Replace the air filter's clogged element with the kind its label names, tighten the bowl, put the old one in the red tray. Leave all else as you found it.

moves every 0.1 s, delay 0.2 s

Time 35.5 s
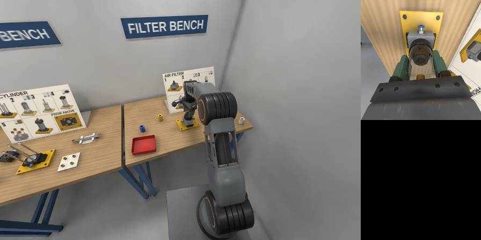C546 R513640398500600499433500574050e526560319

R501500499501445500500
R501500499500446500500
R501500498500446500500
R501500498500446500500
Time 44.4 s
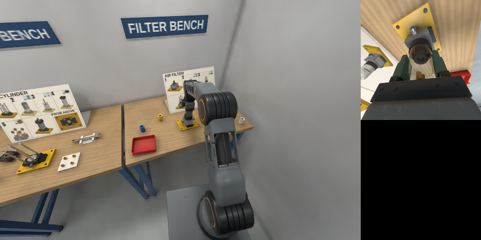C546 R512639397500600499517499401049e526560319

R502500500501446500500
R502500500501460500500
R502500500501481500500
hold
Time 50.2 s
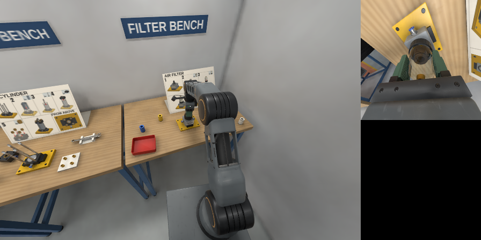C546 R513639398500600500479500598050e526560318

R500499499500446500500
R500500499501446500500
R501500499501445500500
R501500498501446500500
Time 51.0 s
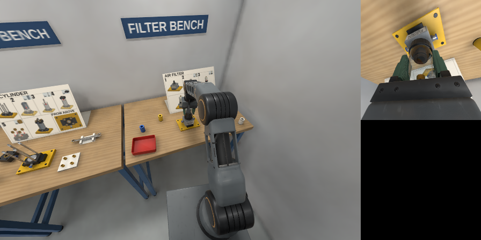C546 R513639398500600500404500473050e526560318

R502500498500446499500
R502500498500446499500
R502500499501446499500
R502500499501445499500
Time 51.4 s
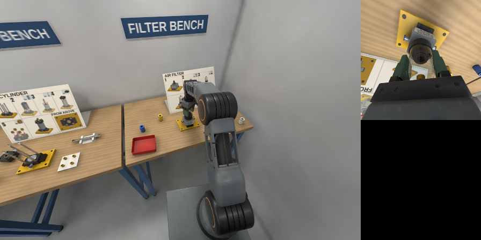C546 R513639398499600500454499411050e526560318

R502500499501446499500
R503500499501446499500
R503500500501445499500
R503500500501445499500
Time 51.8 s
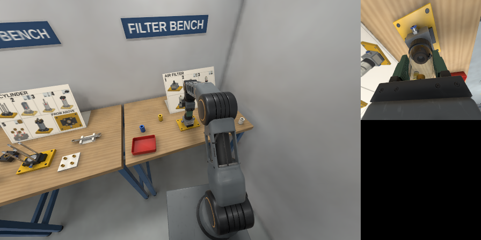C546 R512639397500600499533499406050e526560319

R502500500501448500500
R502500500501467500500
R502500500501487500500
hold
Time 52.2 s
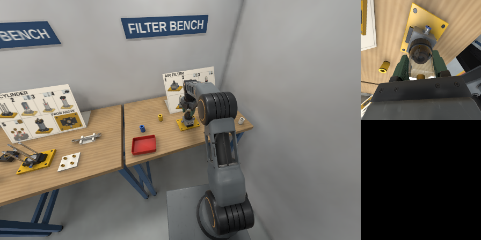C546 R513639397500600499586499448050e526560319

hold
R501500500500500500500
hold
hold
hold
R500500500500500500500
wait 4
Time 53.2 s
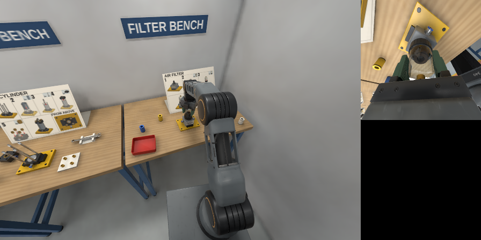C546 R512639397500600499587499451050e526560319

R500500500500500500514
R500500500500500500510
hold
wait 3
R501500500501513500500
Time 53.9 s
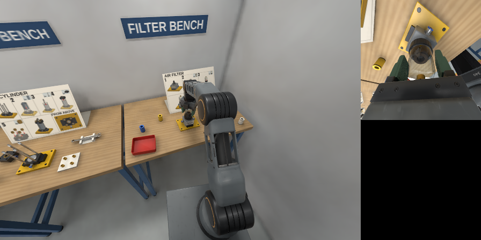C546 R512639397500600499587499451060e526560319

R502500501501535500500
R502499501501550500500
R501500500500554500500
R500500499500554501500
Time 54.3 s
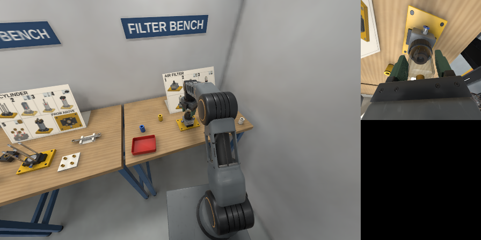C546 R513639398500600500558500419060e526560318

R500500500500555501500
R500500500500554500500
R500500500499555500500
R500500500500555500500
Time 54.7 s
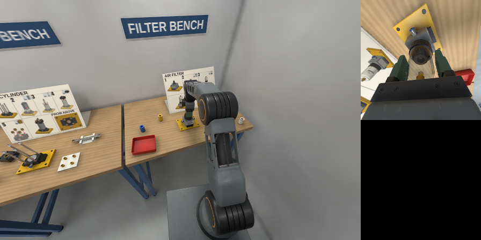C546 R513639398500600500481500402060e526559318

R500500500500555500500
R500500500500554501500
R500500500500554501500
R500500500500554500500
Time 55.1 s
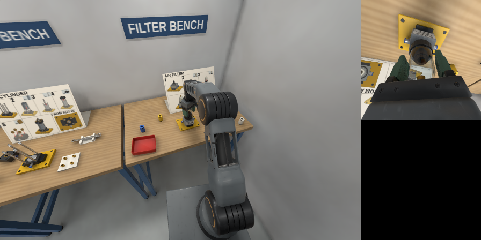C546 R513639398500600500415500447060e526560318

R500499500500554500500
R500500500500554501500
R500500500500555501500
R500500500500555500500
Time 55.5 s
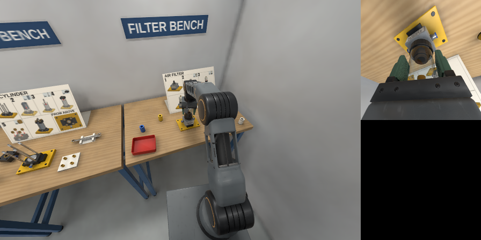C546 R513639398500600500403500525060e526559318

R500500500500554500500
R500500500500554501500
R500500500500554501500
R500500500500555500500
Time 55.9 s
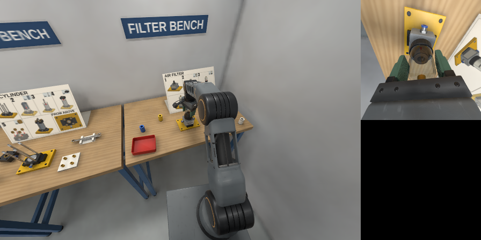C546 R513639398500600500452500588060e526559318

R500500500500555500500
R500500500500555501500
R500500500500555501500
R500499500500543500500
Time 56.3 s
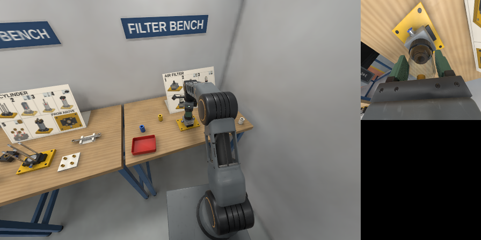C546 R513639398500600500531500595060e526560318

R500500500500520500500
R500500500
hold
hold
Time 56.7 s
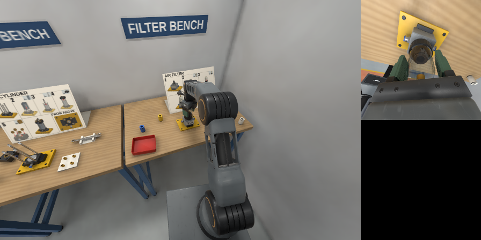C546 R513639398500600500565500576060e526559318

R500500500500500500460
R500500500500500500460
R500500500500500500460
R500500500500500500460
R500500500500500500460
R500500500500500500490
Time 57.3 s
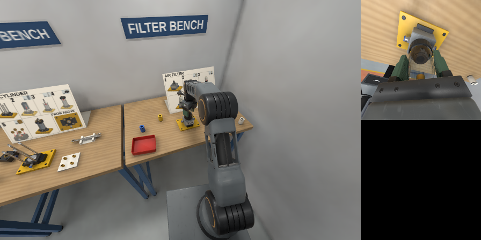C546 R513639398500600500565500576051e526559318

R500500500500488500490
R500500500500466500490
R500499500500451499500
R500499500500446499500
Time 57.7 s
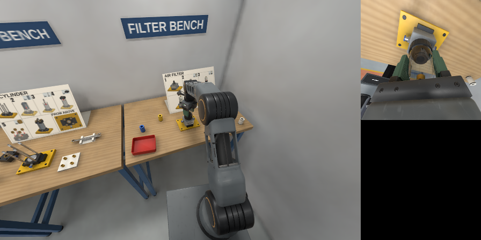C546 R513639397500600500554500584050e526560318

R500499500500445499500
R500499500500445499500
R500499499500446499500
R500499499500446500500
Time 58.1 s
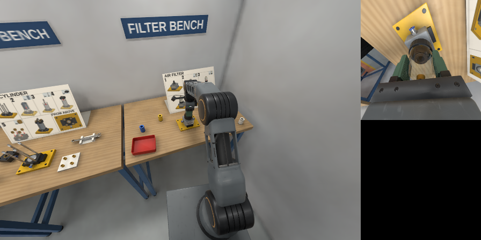C546 R513639398500600500477500597050e526560318

R500499499500445500500
R501499499500446500500
R501499499501445500500
R501499499501445500500
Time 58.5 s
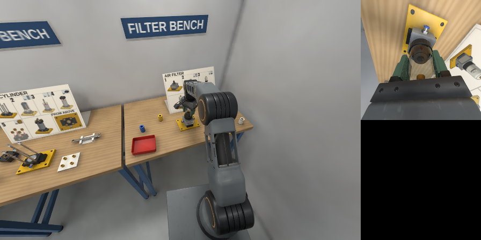C546 R513638398500600500419500559050e526560318

R501499498500446500500
R501499498500446499500
R501499498500446499500
R501499498500445499500
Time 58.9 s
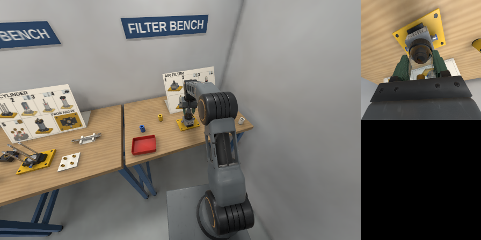C546 R513638398500600500404500471050e526560318

R502499499501445499500
R502499499501445499500
R502499499501446499500
R502498499501445499500
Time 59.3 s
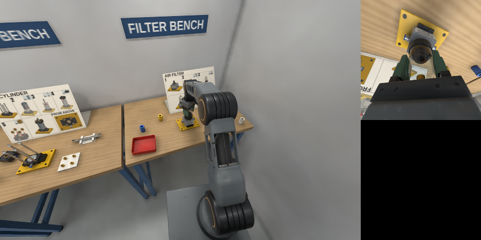C546 R513638398500600499455499411050e526560318

R502498499501446499500
R502497499501445500500
R502496500501445500500
R502497500501446499500
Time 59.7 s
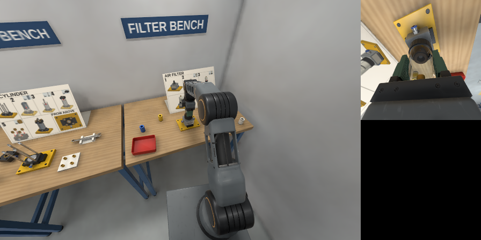C546 R513638397500600499525499403050e526560318

R500498500500459499500
R499499500500479500500
hold
hold
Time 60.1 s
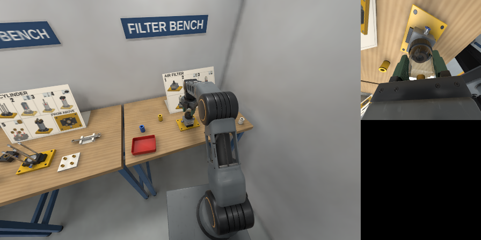C546 R513637397500600500586499449050e526559318

R501499500
R501494500
R500485500
R495473498500506500500
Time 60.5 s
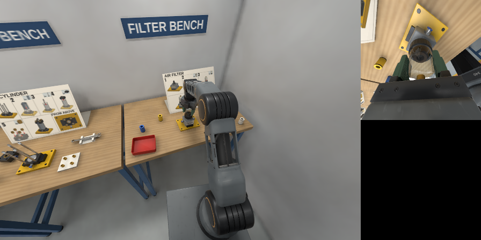C546 R513637398500600500587500451050e526559318

R487463495500516500500
R473469491500525500500
R456490486500530500500
R447512484499533500500
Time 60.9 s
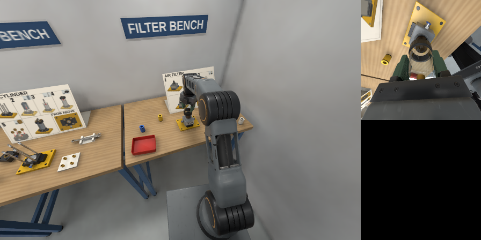C546 R509624396500600501578500437050e524556314

R450529485499533500500
R460541488500533501500
R471551491500533501500
R482551494500527501500
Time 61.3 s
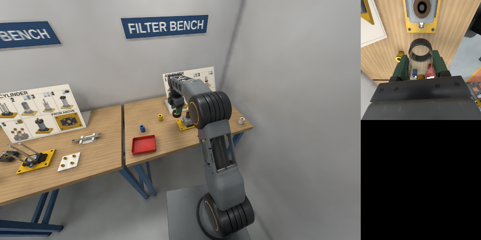C546 R488631390501600500539499408050e516558314

R492546498500518500500
R498534500500510500500
R500521500
R501509500
